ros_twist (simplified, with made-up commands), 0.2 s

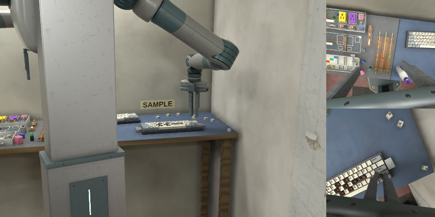R 307 -669 876, 0 -1 -100, -77 -63 1, 16. L 569 -18 1073, 0 0 -100, 0 -100 0, 128. Base. Camera -1197 268 1334, 87 -44 -24, -45 -89 0

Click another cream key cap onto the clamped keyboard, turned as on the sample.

right_twist: {linear: {x: 0.030, y: 0.137, z: 0.002}, angular: {x: 0.02, y: 0.00, z: 1.81}}
right_gripper: {position: 0.010}
left_twist: {linear: {x: 0.000, y: 0.000, z: 0.000}, angular: {x: 0.00, y: 0.00, z: 0.00}}
left_gripper: {position: 0.128}
cmd_vel: {linear: {x: 0.000, y: 0.000}, angular: {z: 0.00}}
